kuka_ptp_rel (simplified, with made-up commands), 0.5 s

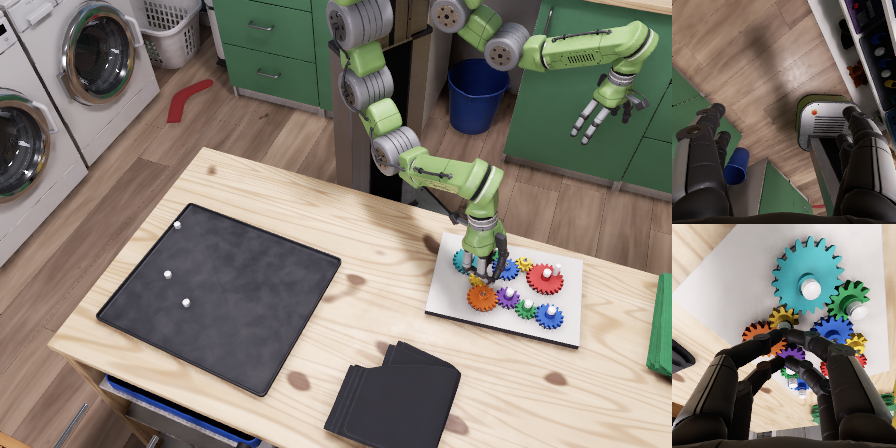R joints 0 9 31 84 130 139 26, 580 -189 71, 26 5 -97, -19 98 -1, 3, tips 18 -9 146, 18 11 146, -18 7 147, -18 -6 147. L joints 26 -34 89 63 71 -161 135, 396 351 97, 0 0 -100, 0 -100 0, 126, tips 18 74 147, 18 -74 147, -18 -74 147, -18 74 147. Torso joints 642. Base. Camera 1037 -808 1148, -55 30 -78, 52 85 -4

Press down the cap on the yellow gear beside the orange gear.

R: PTP_REL {A1 0.03, A2 -0.53, A3 3.61, A4 -0.49, A5 -3.59, A6 4.89, A7 -3.52}
R: GRIP(4.0)
R: SET_thumb({thumb_x -0.2, thumb_y -3.6, thumb_z 0.4})
R: SET_index({index_x 0.0, index_y 4.8, index_z 0.8})
R: SET_middle({middle_x 0.0, middle_y 2.7, middle_z 1.3})
R: SET_ring({ring_x 0.0, ring_y -2.5, ring_z 1.4})
L: PTP_REL {A1 0.17, A2 -0.37, A3 0.20, A4 0.26, A5 0.13, A6 -0.06, A7 -0.08}
